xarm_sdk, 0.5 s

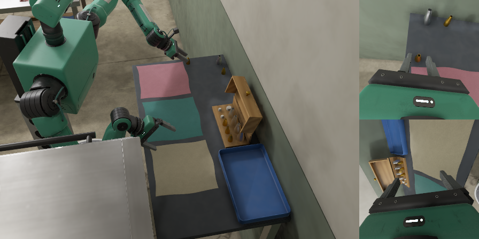R 527 -195 993, 68 24 -69, -60 -36 -71, 110. L 516 432 905, 71 21 -67, 27 -96 -1, 39. Base. Camera 751 -1061 2126, -12 65 -75, 99 17 0
right.set_servo_cartesian([527.4, -194.8, 993.1, -134.1, -5.7, -65.0])
right.set_gripper_position(850)
left.set_servo_cartesian([515.8, 432.2, 905.4, -178.8, -47.8, 14.8])
left.set_gripper_position(303)
base.move(0.0, 0.0, 0.0)

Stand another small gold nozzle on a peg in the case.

right.set_servo_cartesian([527.9, -194.9, 992.8, -134.1, -5.7, -65.0])
left.set_servo_cartesian([526.1, 435.9, 878.7, -178.8, -47.8, 14.8])
base.move(0.0, 0.2, 0.0)
